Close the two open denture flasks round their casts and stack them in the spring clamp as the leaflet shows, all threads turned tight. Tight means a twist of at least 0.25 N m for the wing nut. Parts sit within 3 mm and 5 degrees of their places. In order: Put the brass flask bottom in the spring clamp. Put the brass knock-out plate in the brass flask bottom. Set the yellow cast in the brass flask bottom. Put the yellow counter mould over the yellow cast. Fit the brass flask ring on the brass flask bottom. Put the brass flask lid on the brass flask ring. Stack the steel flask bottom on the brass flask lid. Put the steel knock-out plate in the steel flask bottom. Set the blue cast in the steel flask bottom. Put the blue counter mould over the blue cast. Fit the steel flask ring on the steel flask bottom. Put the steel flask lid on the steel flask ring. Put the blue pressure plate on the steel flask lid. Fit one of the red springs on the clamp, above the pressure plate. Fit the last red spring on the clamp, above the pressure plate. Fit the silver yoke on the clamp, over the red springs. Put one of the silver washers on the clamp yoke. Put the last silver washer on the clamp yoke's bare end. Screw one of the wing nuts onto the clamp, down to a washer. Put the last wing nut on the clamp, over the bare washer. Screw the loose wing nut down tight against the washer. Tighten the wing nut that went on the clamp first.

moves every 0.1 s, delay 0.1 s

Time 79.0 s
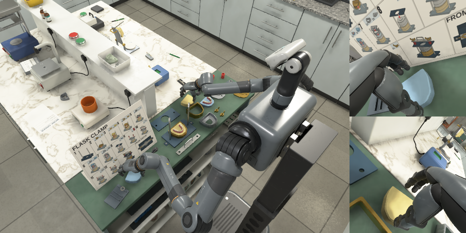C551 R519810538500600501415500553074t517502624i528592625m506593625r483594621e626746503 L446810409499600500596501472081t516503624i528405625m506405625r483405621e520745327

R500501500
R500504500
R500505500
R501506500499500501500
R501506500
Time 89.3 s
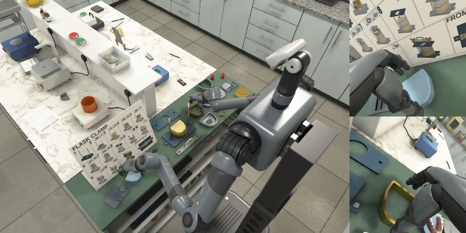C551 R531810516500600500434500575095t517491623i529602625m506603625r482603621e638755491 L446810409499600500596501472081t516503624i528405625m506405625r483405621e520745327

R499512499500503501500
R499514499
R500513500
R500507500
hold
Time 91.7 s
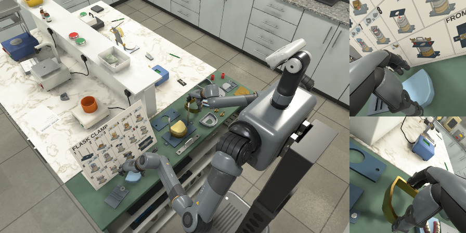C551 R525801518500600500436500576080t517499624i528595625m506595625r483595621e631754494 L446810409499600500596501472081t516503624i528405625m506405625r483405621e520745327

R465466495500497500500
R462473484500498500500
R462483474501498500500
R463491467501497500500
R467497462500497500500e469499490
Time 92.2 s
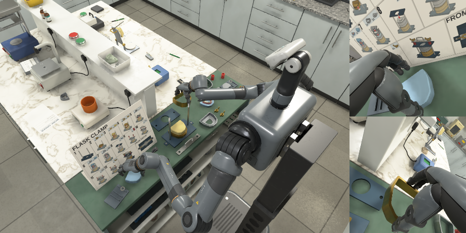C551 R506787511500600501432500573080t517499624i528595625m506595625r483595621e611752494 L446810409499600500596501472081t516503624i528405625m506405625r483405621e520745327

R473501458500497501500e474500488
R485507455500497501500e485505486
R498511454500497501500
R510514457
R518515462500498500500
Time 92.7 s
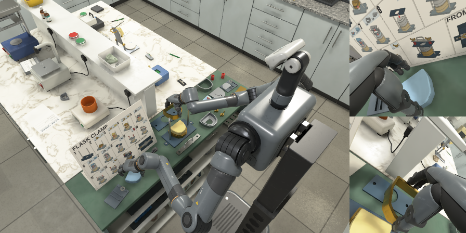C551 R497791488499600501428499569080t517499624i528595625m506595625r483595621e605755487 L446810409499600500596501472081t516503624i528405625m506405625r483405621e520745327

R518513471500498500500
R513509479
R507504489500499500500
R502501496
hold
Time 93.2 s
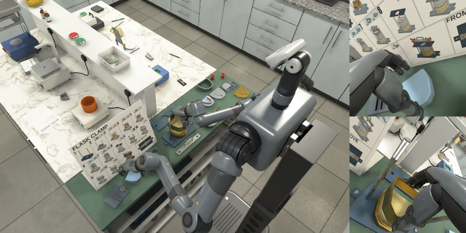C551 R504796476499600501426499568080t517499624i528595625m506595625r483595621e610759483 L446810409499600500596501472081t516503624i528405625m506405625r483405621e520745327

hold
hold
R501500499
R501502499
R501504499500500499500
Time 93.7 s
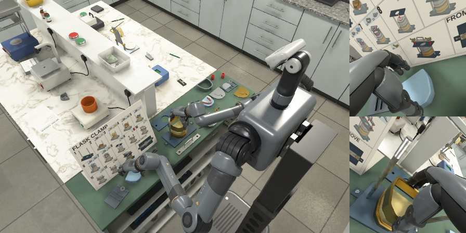C551 R504797476499600501426499568080t517499624i528595625m506595625r483595621e610759483 L446810409499600500596501472081t516503624i528405625m506405625r483405621e520745327

R501504499
R500504499
R500504500
R501504500
R501504500e500499502
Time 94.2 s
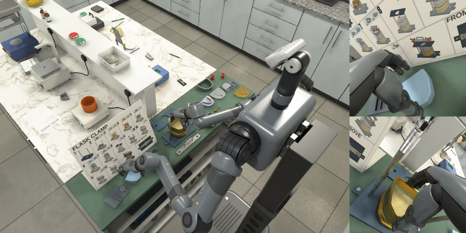C551 R504800476500600501426500568080t517499624i528595625m506595625r483595621e610759482 L446810409499600500596501472081t516503624i528405625m506405625r483405621e520745327

R501504500e500498502
R500503500e500499501
R500503500
R500503500
R501503499
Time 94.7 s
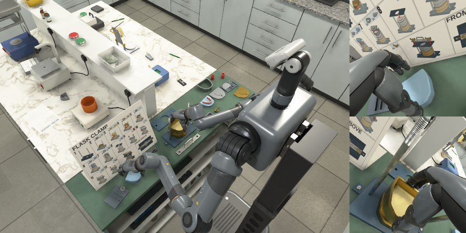C551 R504803476500600501426500568080t517499624i528595625m506595625r483595621e610759483 L446810409499600500596501472081t516503624i528405625m506405625r483405621e520745327

R501504499
R501504500
R500503500
R500503500
R500503500
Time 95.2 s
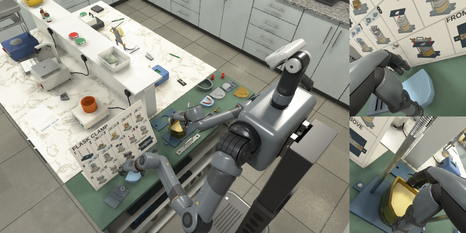C551 R504806476500600501426500568080t517499624i528595625m506595625r483595621e610759482 L446810409499600500596501472081t516503624i528405625m506405625r483405621e520745327

R501503500
R501501500
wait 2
R500502500t500512501i500494501m500495500r500498500
R500503500t499500500i500499500m500499500r500500501
Rt500499500i500501500m500501500r500501500
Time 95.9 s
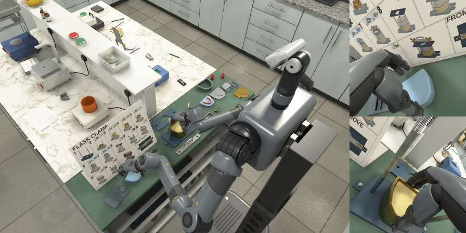C551 R504807476500600501426499568081t517498624i528595625m506595625r483595621e611759482 L446810409499600500596501472081t516503624i528405625m506405625r483405621e520745327

Rt500499500i500502500m500502500r500502500
Rt500499500i500502500m500503500r500502500
R501499500t500499500i500502500m500503500r500503500
R501491500i500502500
R500483500
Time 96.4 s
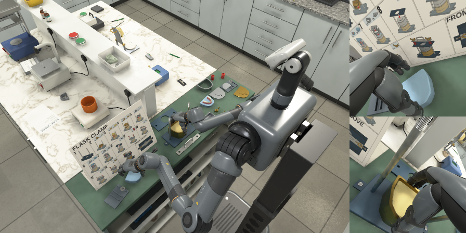C551 R504807476500600501426500568088t517495624i528599625m506599625r483599622e611759482 L446810409499600500596501472081t516503624i528405625m506405625r483405621e520745327

R500481500t500499500m500503500r500502500
R500483500t500498500i500501500r500502500
R500490500r500502500
R500496500t500499500i500501500
Rt500499500
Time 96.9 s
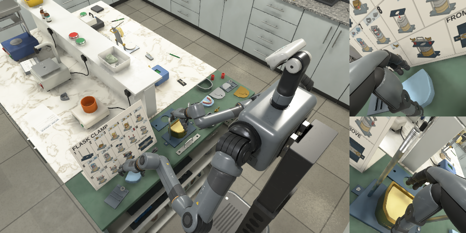C551 R504799476500600501426500568092t517493624i529601625m506602625r483601622e610759483 L446810409499600500596501472081t516503624i528405625m506405625r483405621e520745327

hold
hold
Rt500499500i500501500m500494500r500499500
Rt500498499i500502499m500475494r502481499
Rt500496499i500503499m500452476r504453485
Rm500450456r504444461
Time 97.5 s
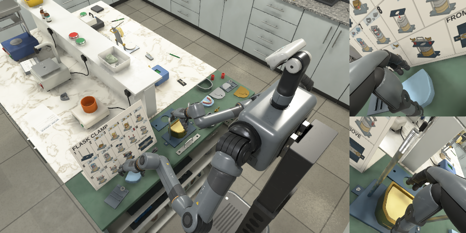C551 R504799476500600501426500568087t516490623i529601625m506586622r484591621e610759483 L446810409499600500596501472081t516503624i528405625m506405625r483405621e520745327

Rt501497499r503460449
Ri500503499r501483463
Rm500497493
Rm500499494r500499494
Rm500500495r500501496
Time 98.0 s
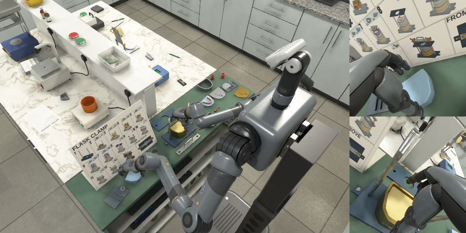C551 R504799476500600501426500568071t517487622i529605624m506544580r487540570e610759483 L446810409499600500596501472081t516503624i528405625m506405625r483405621e520745327

Rr500501497
hold
hold
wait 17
R509497491t500505502i500495502
R520494481e514504499
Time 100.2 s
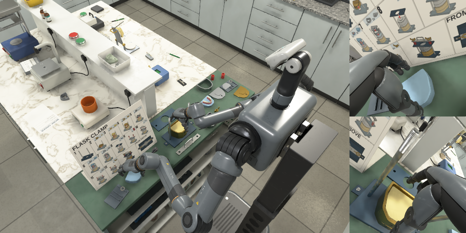C551 R505799475500600501426500568070t517488622i529605624m506544575r487540567e611759482 L446810409499600500596501472081t516503624i528405625m506405625r483405621e520745327

R530492475
R538492475500499500500
R544495489
R546499507500499500500e545497510
R543504524500498500500e547490516
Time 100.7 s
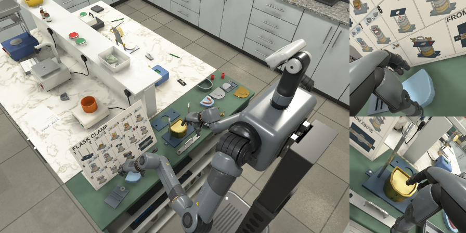C551 R526796467499600501426499567064t517492623i528601625m506544575r487540567e629761483 L446810409499600500596501472081t516503624i528405625m506405625r483405621e520745327

R539506534e547485517
R536507538500498499500e545481516
R535507538e543478515
R535507537e542475513
R534507537500499500500e540472512
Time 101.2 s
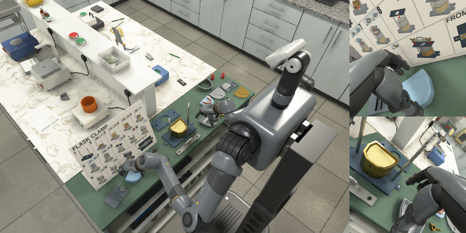C551 R545800487500600500424500565064t517492623i528601625m506544575r487540567e653750491 L446810409499600500596501472081t516503624i528405625m506405625r483405621e520745327

R534507538e537470510
R535507539500499500500e535468508
R535506539e532466507
R534506538501499500500e528465506
R534507538501499500500e524466505
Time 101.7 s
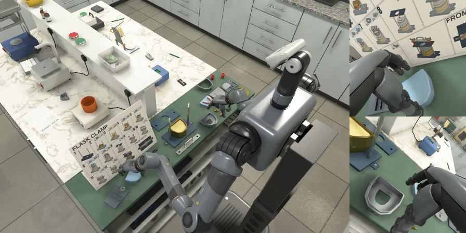C551 R564803507499600500423499563064t517492623i528601625m506544575r487540567e671733496 L446810409499600500596501472081t516503624i528405625m506405625r483405621e520745327

R534507538500499500500e520467504
R534507538e517468503
R535507538500499500500
R535507538
R534507538500499500500
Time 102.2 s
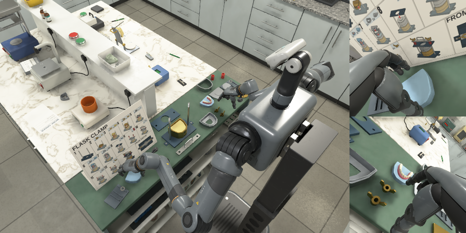C551 R583808528499600500422500562064t517492623i528601625m506544575r487540567e680716497 L446810409499600500596501472081t516503624i528405625m506405625r483405621e520745327

R534507538
R534507538500499500500
R534507538
R534507539501499500500
R533507537
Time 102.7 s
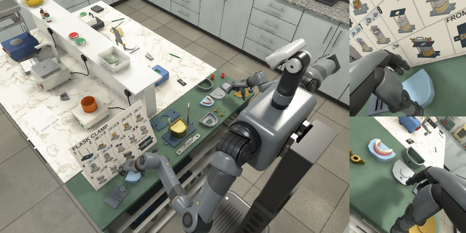C551 R601812549499600500420499561064t517492623i528601625m506544575r487540567e681708499 L446810409499600500596501472081t516503624i528405625m506405625r483405621e520745327

R531506534500499500500
R526504528
R519503521
R510502511
hold
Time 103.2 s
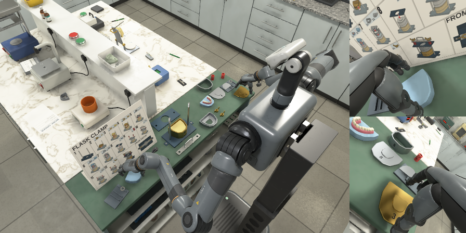C551 R613814562499600500420499560064t517492623i528601625m506544575r487540567e678705502 L446810409499600500596501472081t516503624i528405625m506405625r483405621e520745327

hold
hold
hold
R498510500500499500500
R497518500
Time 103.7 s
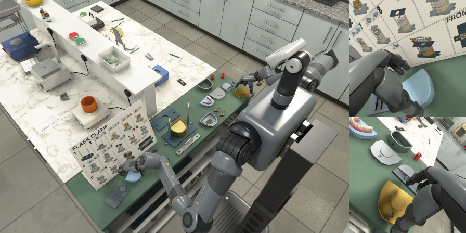C551 R613815562499600500420499559064t517492623i528601625m506544575r487540567e678706502 L446810409499600500596501472081t516503624i528405625m506405625r483405621e520745327

R498517499
R500512500
R501509500
R500507499
R500505499
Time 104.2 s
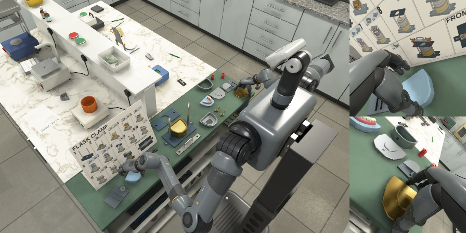C551 R612821562499600500419499559064t517491623i528601625m506544575r487540567e676712502 L446810409499600500596501472081t516503624i528405625m506405625r483405621e520745327

Rt500506501i500495501m500500499r500500499
Rt500511502i499489502m500500497r500500497
Rt500515503i499486502
Ri499487502m500500497r500500497
Rt501521503i499481502m500500497r500500497
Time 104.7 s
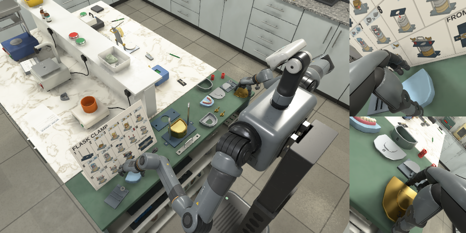C551 R612821562499600500419499559058t516496624i528595626m506544572r487541564e676712502 L446810408499600500596501472081t516503624i528405625m506405625r483405621e520745327

Rt501523502i498479501m500500497r500500497
Rm500500497r500500497
Rt502522502m500500497r500500497
Rm500500497
Rm500500497r500501497
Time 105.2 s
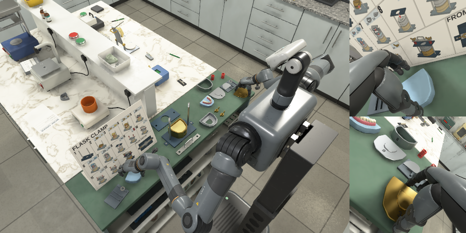C551 R612821562499600500419499559056t515497624i528594626m506544567r487541559e676712502 L446810408499600501596501472081t516503624i528405625m506405625r483405621e520745327

R502506500
R502504500m500500497
R502501500m500501498r500501499
R501499501
R501497501
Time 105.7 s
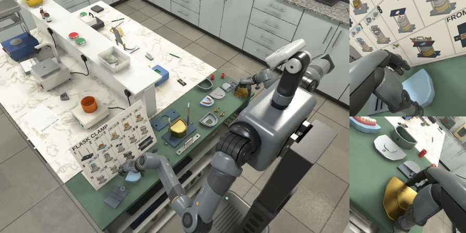C551 R612821562499600500419499559055t515497625i528594626m506545564r487542557e677712502 L446810409499600500596501472081t516503624i528405625m506405625r483405621e520745327

hold
R500497500
hold
hold
hold
R498484498
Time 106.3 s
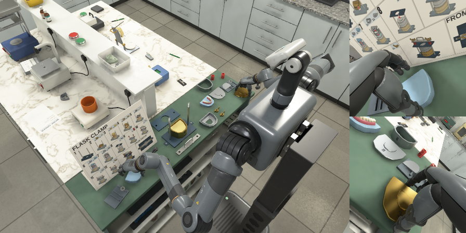C551 R612821562499600500419500559055t515498624i528594626m506545564r486542557e677711502 L446810409499600500596501472081t516503624i528405625m506405625r483405621e520745327

R495472494
R485476482t502518501i499483500
R474486468500501500500t501513497i499487496
R469491463t499490497i501511498m500499508r500499507e507505492
R479495476t499483498i501517499e503504496
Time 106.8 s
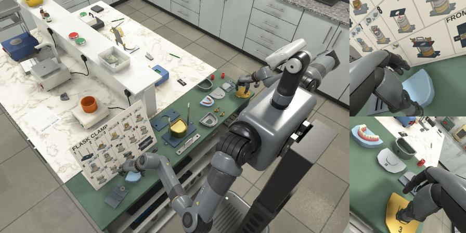C551 R604811553499600500420499560018t518523625i526569625m506545564r487542557e681706499 L446810409499600500596501472081t516503624i528405625m506405625r483405621e520745327

Rt499481499i502519500r500499506e500501500
Rm500500505r500499505
hold
hold
R508502507500499500500t500499500i500501500
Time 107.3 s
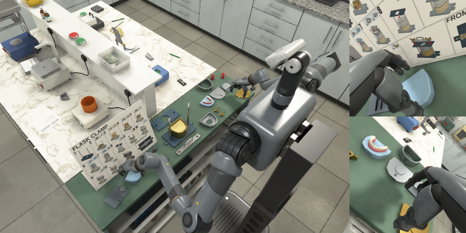C551 R601810549499600500420499560047t516503624i527589625m506544574r487540566e681706499 L446810409499600500596501472081t516503624i528405625m506405625r483405621e520745327

R517504515500497500500t500493500i500506500
R524507521500496500500t500489500i501511500
R527508523500495500500
R524506521500496500500
R518504516500497500500
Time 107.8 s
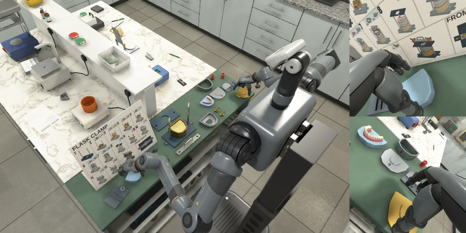C551 R611813558499600500416499555063t516492623i528600625m506544575r487540567e679704502 L446810409499600500596501472081t516503624i528405625m506405625r483405621e520745327

R509502508
R503500503
R500500500500500500500
R500500500
hold
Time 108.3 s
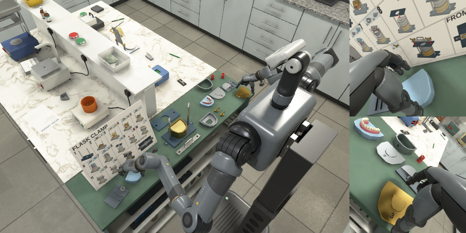C551 R614814561499600500415499553064t516492623i529601625m506544575r487540567e678703503 L446810409499600500596501472081t516503624i528405625m506405625r483405621e520745327

R500502500
R499510500
R499517500
R498516500
R497510502
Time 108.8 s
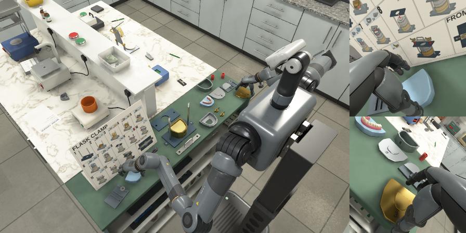C551 R614819561499600500415499553064t516492623i529601625m506544575r487540567e677708503 L446810409499600500596501472081t516503624i528405625m506405625r483405621e520745327

R495505503
R493501503
R492499503
R491499504t501503501
R494500503
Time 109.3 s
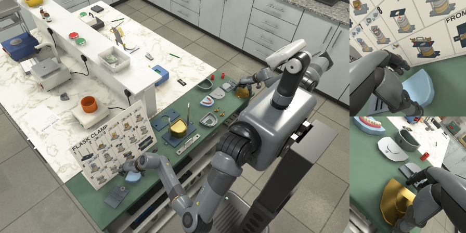C551 R611821562499600500415499553067t516489622i529601625m506544575r487540567e674710505 L446810409499600500596501472081t516503624i528405625m506405625r483405621e520745327

Rt501505501
Rt501505502
Rt501505501
Rt501504501
R500500500t500504501i500498500
R502500499
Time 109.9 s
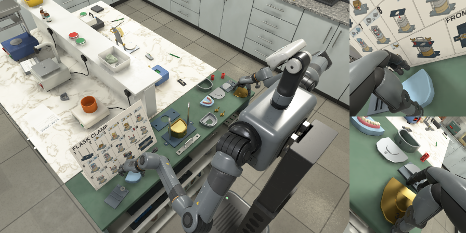C551 R610821563499600500415499553064t517492623i529601625m506544575r487540567e674710505 L446810409499600500596501472081t516503624i528405625m506405625r483405621e520745327

R504502498t500504501
R503504499
R501504500
R501503500499500500500t500501500
hold
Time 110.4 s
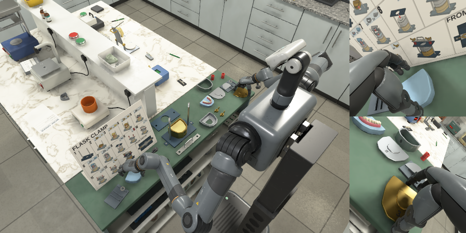C551 R611821562499600500415499553060t517494624i528599625m506544575r487540567e674710505 L446810409499600500596501472081t516503624i528405625m506405625r483405621e520745327

R500503500
hold
Rt500505500i500495500
hold
Rt500506500i500495500
Rt500507500i499494500
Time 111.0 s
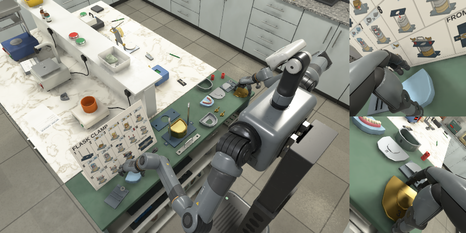C551 R611821562499600499415500553058t517495623i528596625m506544575r487540567e674710505 L446810409499600500596501472081t516503624i528405625m506405625r483405621e520745327

Rt500505501i500496501
Rt500513502i499488502m500500499r500500498
Rt501522502i499479501m500500497r500500497
Rt501527501i498475500
Rm500500497r500500497
Rm500500497r500500497
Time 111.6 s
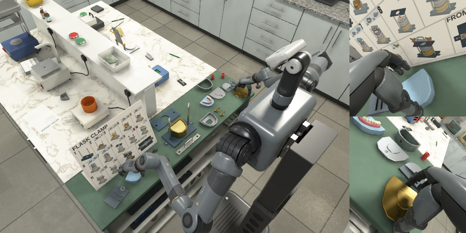C551 R611821562499600499415500553055t516497623i528593625m506544572r487540564e674710505 L446810409499600500596501472081t516503624i528405625m506405625r483405621e520745327

Ri498477500m500500497
Rm500500497r500500497
hold
R501503500m500500497r500500497
R501499500
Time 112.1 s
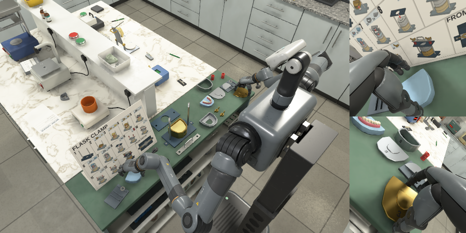C551 R611821562499600499415500553055t516497623i528593625m506544567r487540559e674710505 L446810409499600500596501472081t516503624i528405625m506405625r483405621e520745327

R501497500
Rt503525501m500500497r500501499
hold
hold
R499493498t505525501i498476500m500501499r500501499
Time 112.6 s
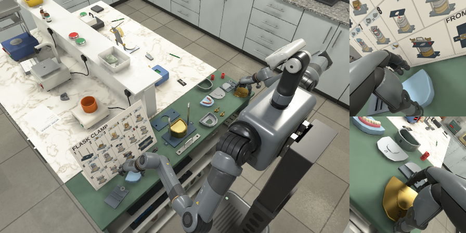C551 R611821562499600499415500553054t515498624i528594625m506544564r487541558e674710505 L446810409499600500596501472081t516503624i528405625m506405625r483405621e520745327

R497481497
R491474491
R480477478
R471486464500501500500
R466491460500502500500
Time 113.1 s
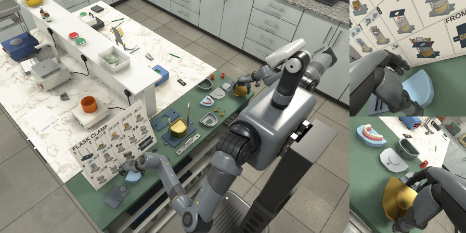C551 R604812554499600499416500553055t516498624i528594625m506545563r487542557e678704502 L446810409499600500596501472081t516503624i528405625m506405625r483405621e520745327

R466493459500502500500
R465493460
R465493460500502501500
R465493460e497519497
R466493459500501500500e494520499
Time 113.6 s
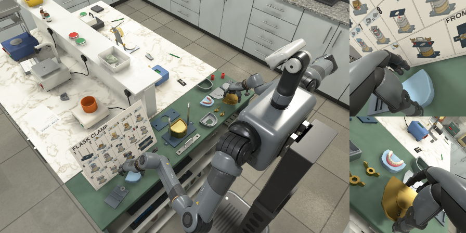C551 R585809533499600500418499557055t516498624i528594625m506545563r487542557e679713499 L446810409499600500596501472081t516503624i528405625m506405625r483405621e520745327

R466493460500501500500e492524498
R466493460500502501500e489528497
R466493460500502501500e486530497
R466493460e482533496
R466493460499501500500e479535495
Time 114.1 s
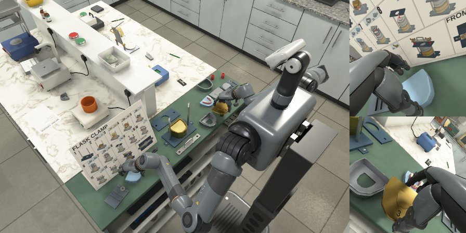C551 R567806511499600500419499559055t516498624i528594625m506545563r487542557e673728497 L446810409499600500596501472081t516503624i528405625m506405625r483405621e520745327

R465493459499502500500e475535494
R465493459500502500500e471535493
R465493460500502501500e468534491
R466494460e466533489
R466493460500501500500e462531488
